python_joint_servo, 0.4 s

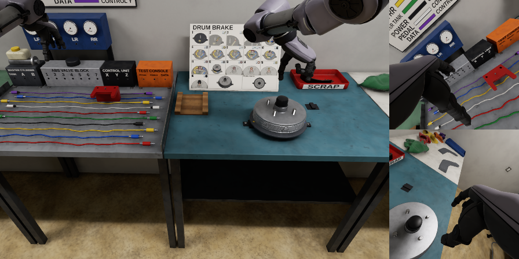R joints -49 48 123 2 -89 131, 173 -520 242, 1 0 -100, -14 -99 0, 47, tips 15 4 124, 24 88 126, 5 43 74, -11 40 66, -27 37 60. L joints -28 20 129 9 -62 14, 335 327 260, 0 0 -100, -100 0 0, 96, tips 15 12 123, 26 -105 124, 5 -106 125, -16 -106 122, -40 -102 103. Torso joints 746. Base. Camera -586 -227 635, 78 3 -63, 3 -100 -1
right.servo_j([-0.858, 0.831, 2.148, 0.030, -1.562, 2.283])
right.gripper.move(0.047)
right.move_thumb(0.015, 0.004, 0.124)
right.move_index(0.024, 0.088, 0.126)
right.move_middle(0.005, 0.043, 0.074)
right.move_ring(-0.011, 0.040, 0.066)
right.move_little(-0.027, 0.037, 0.060)
left.servo_j([-0.491, 0.346, 2.245, 0.163, -1.090, 0.241])
left.gripper.move(0.096)
left.move_thumb(0.015, 0.012, 0.123)
left.move_index(0.026, -0.105, 0.124)
left.move_middle(0.005, -0.106, 0.125)
left.move_ring(-0.016, -0.106, 0.122)
left.move_little(-0.040, -0.102, 0.103)
torso.move(0.746)
base.move(0.000, 0.000, 0.000)

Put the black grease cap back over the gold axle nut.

right.servo_j([-0.910, 0.898, 2.177, 0.069, -1.555, 2.349])
right.move_index(0.024, 0.089, 0.126)
right.move_little(-0.027, 0.038, 0.059)
left.servo_j([-0.491, 0.343, 2.245, 0.160, -1.091, 0.239])
